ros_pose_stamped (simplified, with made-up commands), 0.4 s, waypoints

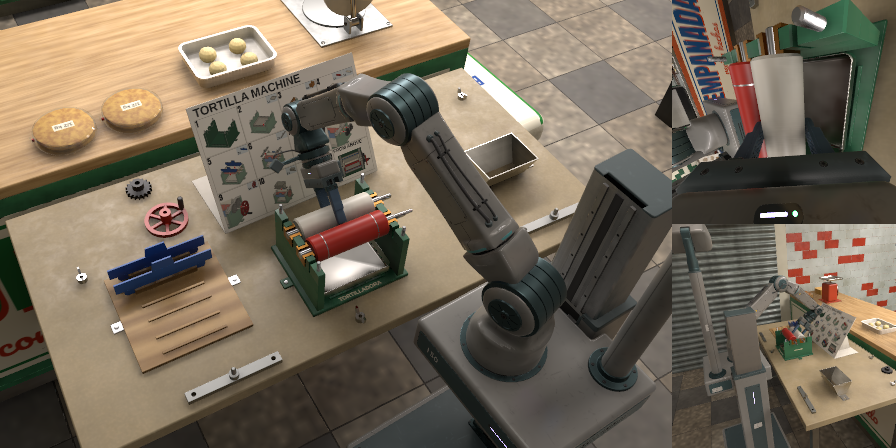R 172 -423 945, 5 70 -72, -5 -72 -70, 56. Base. Camera 746 395 2103, -37 -53 -76, -84 54 4
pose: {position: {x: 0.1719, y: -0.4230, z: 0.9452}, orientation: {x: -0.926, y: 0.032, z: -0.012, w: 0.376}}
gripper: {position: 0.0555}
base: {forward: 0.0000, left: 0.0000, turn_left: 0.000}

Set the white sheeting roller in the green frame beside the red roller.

pose: {position: {x: 0.1720, y: -0.4232, z: 0.9451}, orientation: {x: -0.926, y: 0.032, z: -0.012, w: 0.377}}
gripper: {position: 0.0655}
